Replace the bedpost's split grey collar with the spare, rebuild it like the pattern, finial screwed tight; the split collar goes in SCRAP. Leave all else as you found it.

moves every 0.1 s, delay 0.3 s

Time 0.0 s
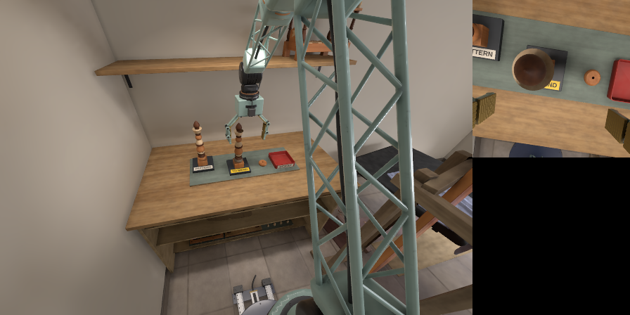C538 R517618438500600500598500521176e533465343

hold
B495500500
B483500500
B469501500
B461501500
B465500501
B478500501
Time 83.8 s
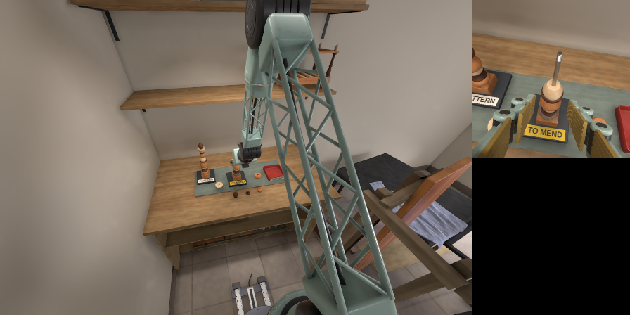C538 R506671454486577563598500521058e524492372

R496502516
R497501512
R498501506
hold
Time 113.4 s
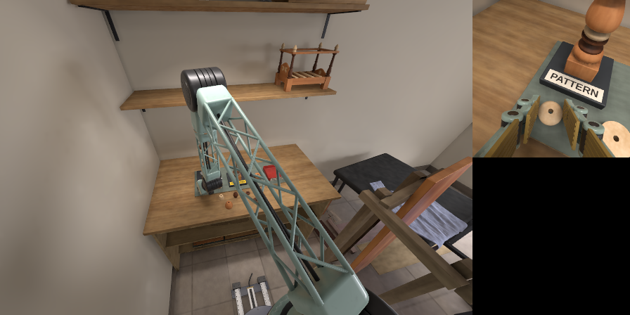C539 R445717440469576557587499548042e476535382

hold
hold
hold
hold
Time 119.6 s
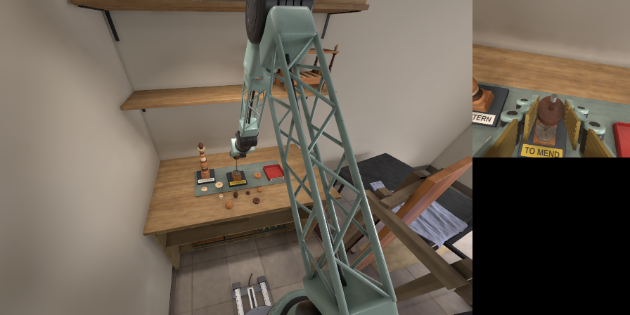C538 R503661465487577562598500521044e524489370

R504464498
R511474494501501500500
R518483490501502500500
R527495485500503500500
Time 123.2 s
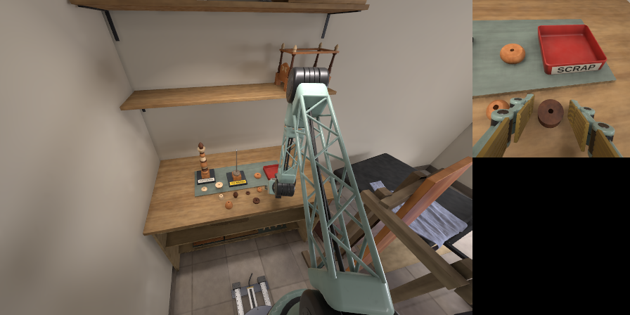C538 R567717439506576564600500491062e564537402

R466479506500494500500
R455488507500493500500
R448495508500492500500
R444498508500492500500
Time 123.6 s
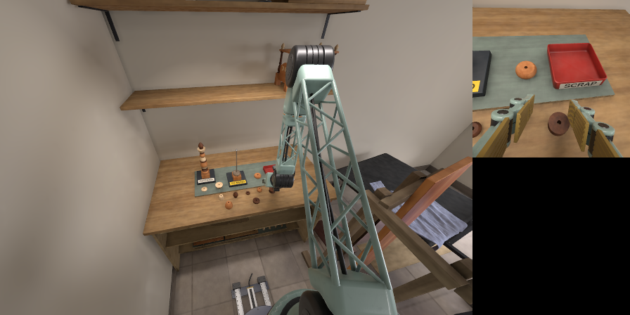C538 R560703440504577564600500494064e558521395

R443499508500491500500
R443500507500491501500
R444500508501491501500
R445500509501492501500
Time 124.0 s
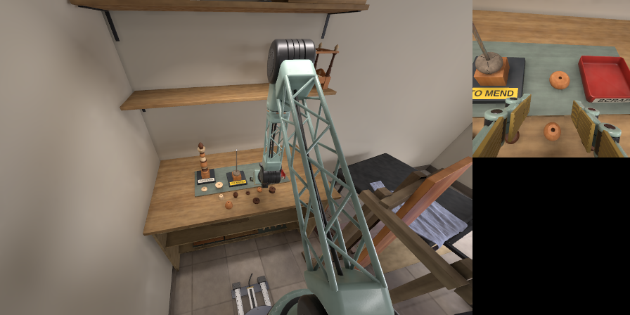C538 R538701443497577564600499505074e542518393

R452500510500493501500
R463500510500494501500
R478500511
R489501510500498501500
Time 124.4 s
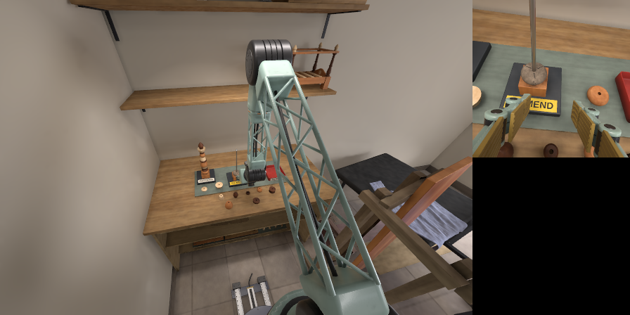C539 R515701447490577564599499516074e525518391

R496501506
R500500502500499501500
hold
hold
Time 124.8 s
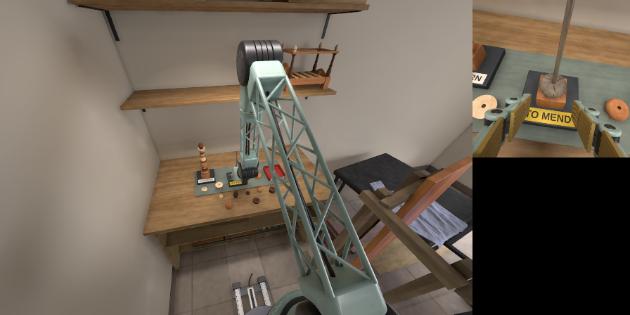C538 R506701451488577563598499520074e518518390

R498501505
R497502511
R496503518
R495503523
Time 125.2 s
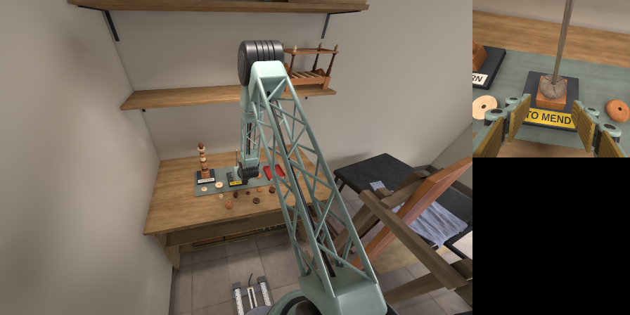C538 R506701451487577563598500521074e519518390

R495503524
R495503522
R497502516
R497501512
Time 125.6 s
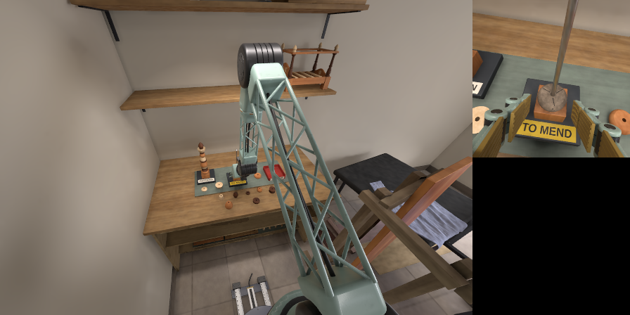C538 R504702459486577563598500521074e519520391

hold
hold
R500500500
R500500500500500500477
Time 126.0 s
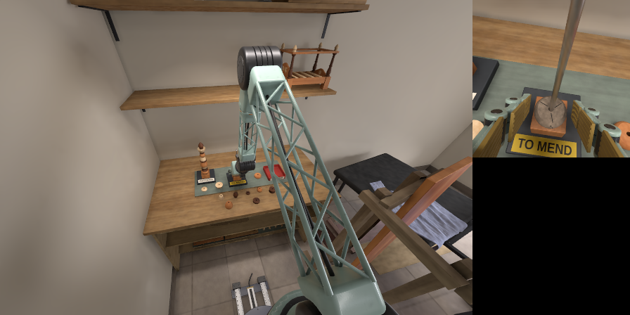C538 R503703466487577563598500521074e519522392

hold
hold
hold
hold
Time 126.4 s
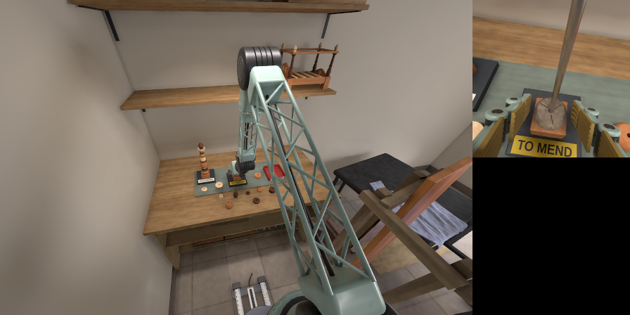C539 R503703466487577563598500521068e519522392

hold
R500500500500500500493
R500500500500500500504
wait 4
R500492500
R500483500
R500470500
R500462500
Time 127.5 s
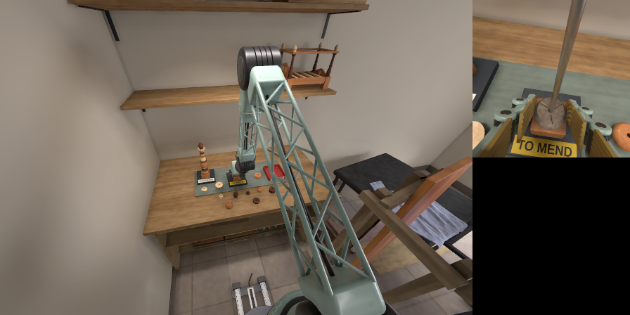C538 R503703466487577563598500521056e519522392

R500455500
R500453500
R500453500
R500453501
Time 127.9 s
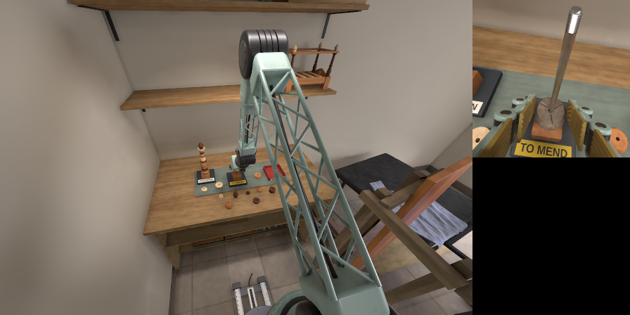C538 R503690466486577563598500521056e520512387

R500452501
R500452501
R500452500
R499453500
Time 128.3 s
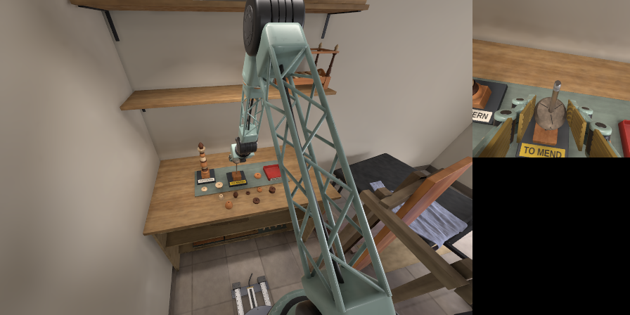C538 R503670466487577563598500521056e523496375

R500455501
R502457501
R507465501500501500500
R515476501501502500500
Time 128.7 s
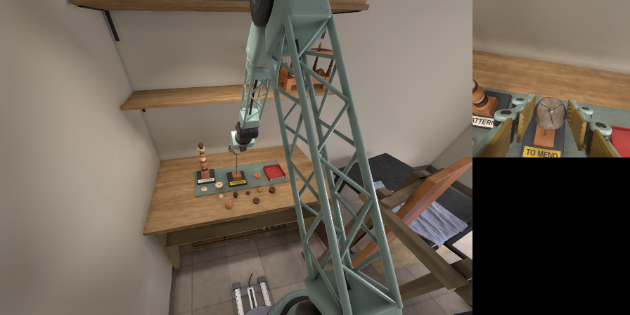C538 R503650466487577563598500521056e525482362

R527489503501504500500
R538499504500505500500
R545511507500506500500
R548522510500506500500
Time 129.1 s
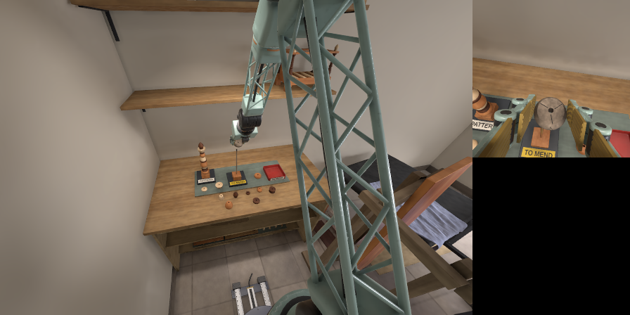C538 R507637466488577563598500519056e529472352

R546531513501507500500
R544535513501507499500
R541537513501506499500
R540538513500506499500
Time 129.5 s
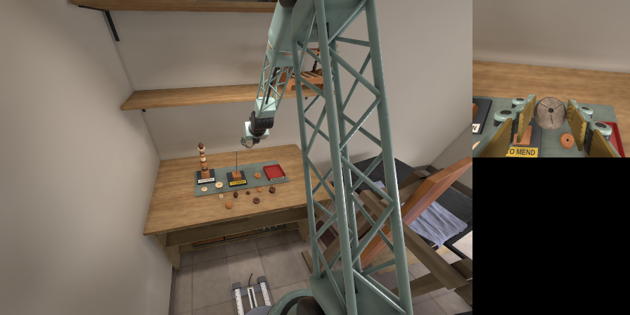C539 R528645470492577563599501511056e539477359

R540539514500506499500
R540538514501506499500
R540539513501506499500
R540539513501506499500
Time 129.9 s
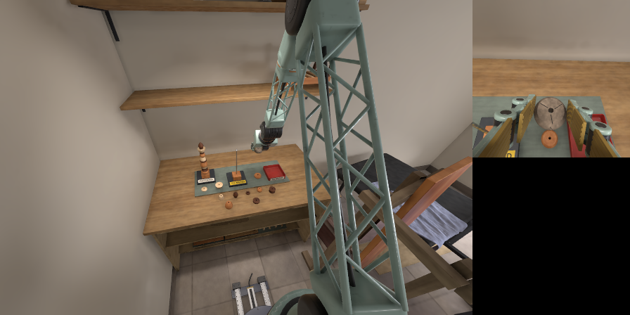C538 R543658474497577564600501503056e545485368

R539539513500506499500
R538540513500505499500
R536542513501505499500
R532544512501504499500
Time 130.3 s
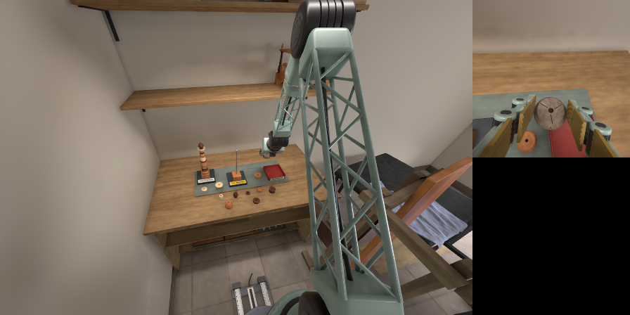C538 R559674480502577564600501496056e554498380

R526545509501504499500
R518542506
R510533503501502499500
R504523502
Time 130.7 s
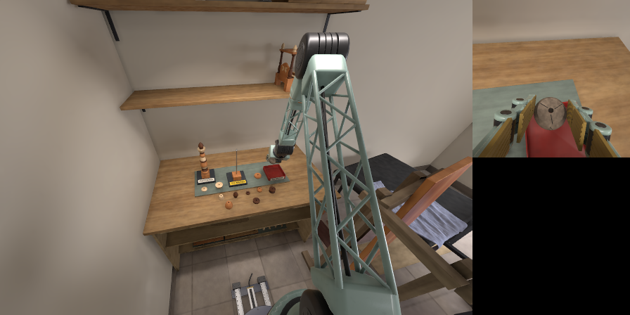C539 R574692485506577563600500490056e563514390

R500512500
hold
hold
hold
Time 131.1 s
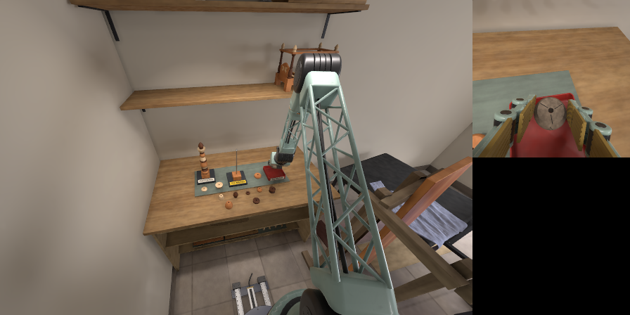C538 R578705486508577564599500488056e567527397

R500506500
R500514499
R500522500
R501525500
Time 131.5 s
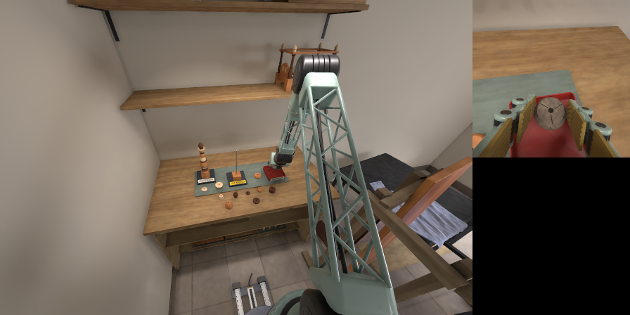C538 R577705486508577564599500488056e567528397

R500521500
R500515499500500500512
R500507499
hold
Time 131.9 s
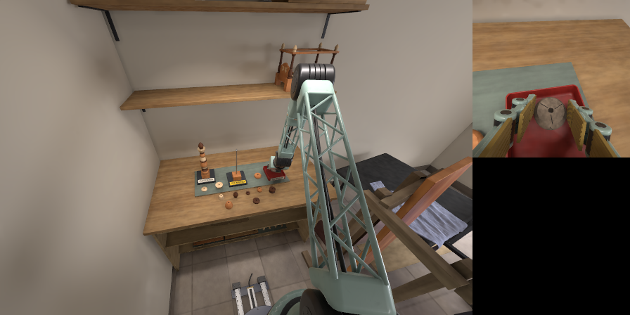C538 R578714486508577564599500488056e567534400

R500500500
hold
hold
hold
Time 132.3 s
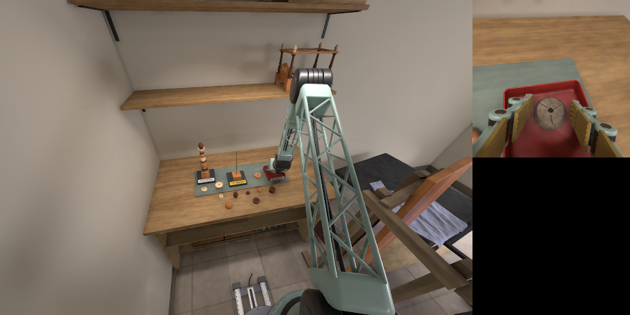C538 R578717486508577564599500488069e567538402

hold
R500493500
R500485500
R499476499
R496472498
R488473495500499500500
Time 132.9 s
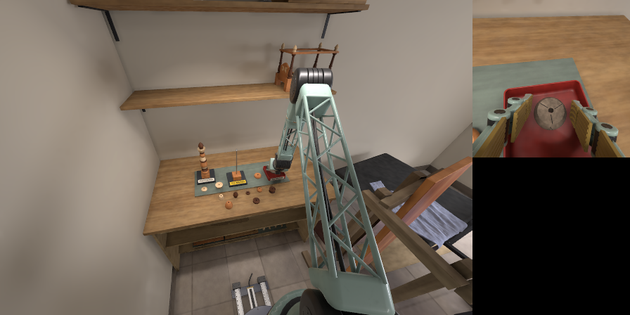C539 R577716486508577564599500488069e567537402

R479480491500497500500
R468490485500496500500
R459497481500495500500
R453503478500494500500
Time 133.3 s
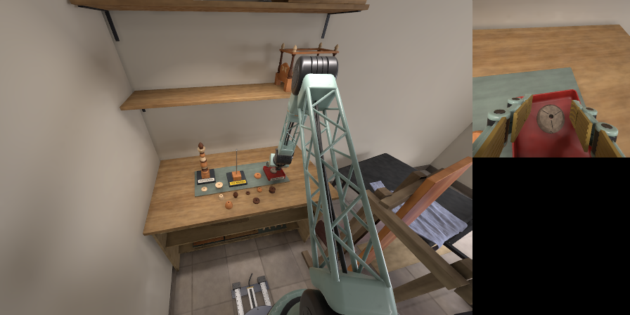C538 R575705485508576564599500489069e565528398

R452508477500494501500
R458514480500495501500
R466518484500495501500
R479519491
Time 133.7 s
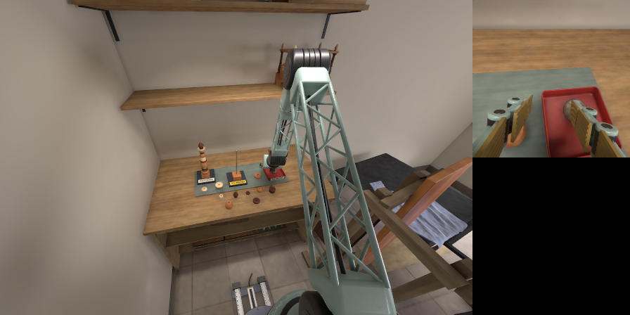C538 R560703478504576565600499495069e556524396

R490516496499498501500
R496509498
hold
hold
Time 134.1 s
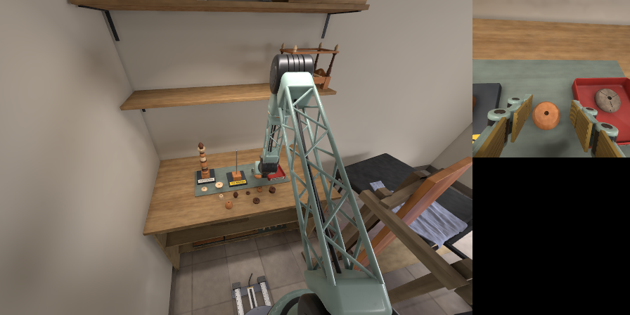C539 R545710471500576565600500501069e546528399

hold
R500504503
R500507505
R500511506
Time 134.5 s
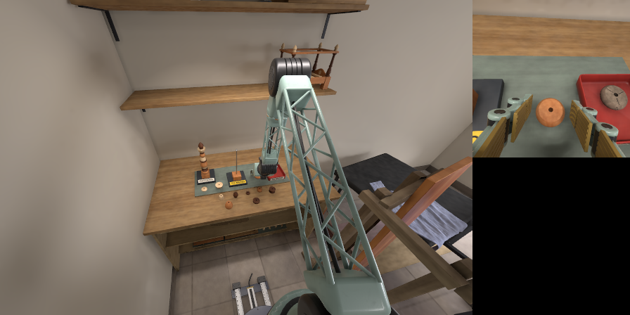C538 R544712470499577564600500502069e546530400

R500512505
R500512503
R500510502
R500505500
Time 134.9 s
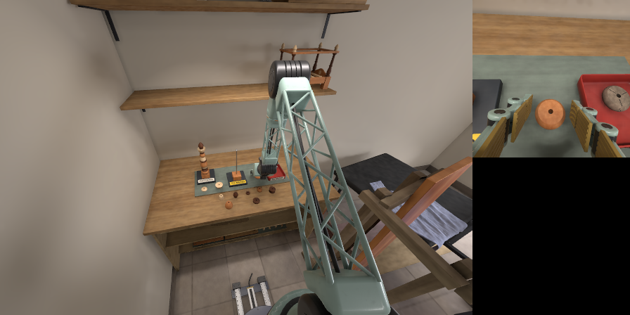C539 R544714472498577564600500502069e546533401

hold
hold
R500500500500500500483
hold
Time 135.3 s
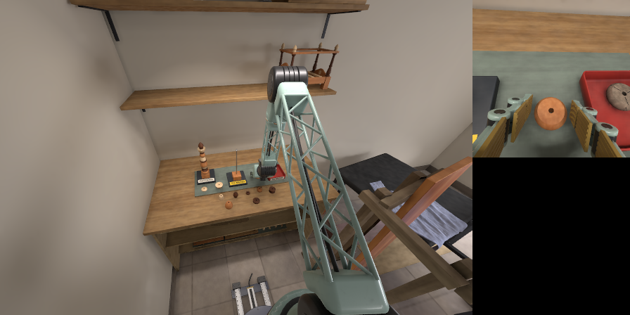C538 R544718473498577564600500502069e546537402

hold
hold
hold
hold
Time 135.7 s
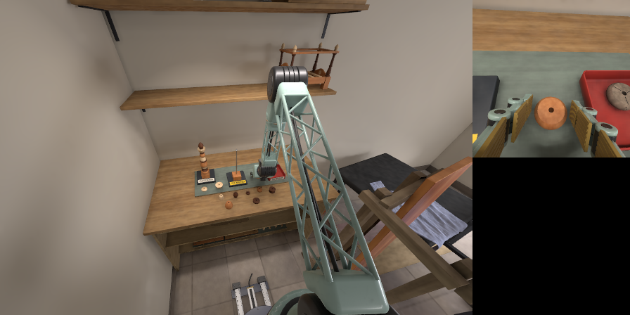C538 R544718473498577564600500502064e546537402

R500500500500500500494
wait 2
R500493500
R500484500
R498470499
R495459499500499500500
R491451497
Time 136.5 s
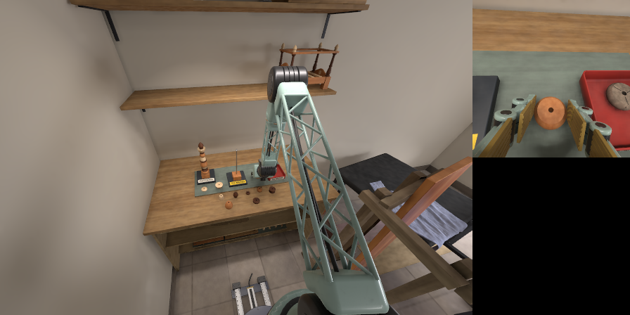C539 R544718473498576564600500502056e546536402

R488448496499498500500
R485447496499498499500
R483447495500497500500
R481447495500497500500
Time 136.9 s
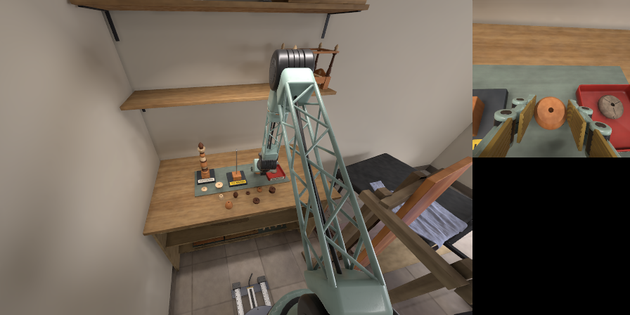C538 R542702472498576565600500503056e545522395

R480448494
R480448494500497500500
R480448494500497500500
R480448494500497501500
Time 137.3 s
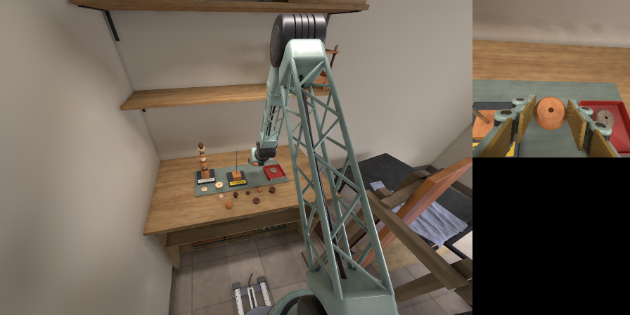C538 R536680470496576564600500506056e541502383

R477449495499497501500
R474453495499496500500
R471459496500495500500
R468472498501495500500
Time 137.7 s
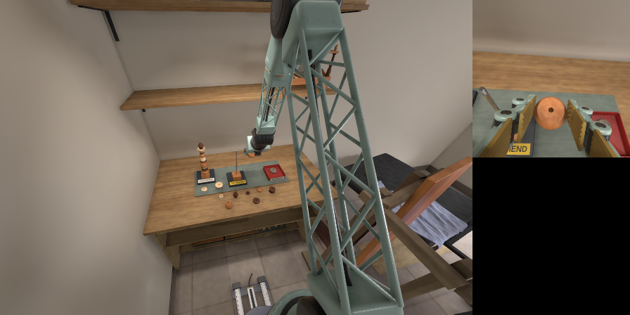C538 R527658467494576564600500510056e537485368

R467485500500496501500
R467497501500496501500
R470503501500496501500
R480508500501496501500
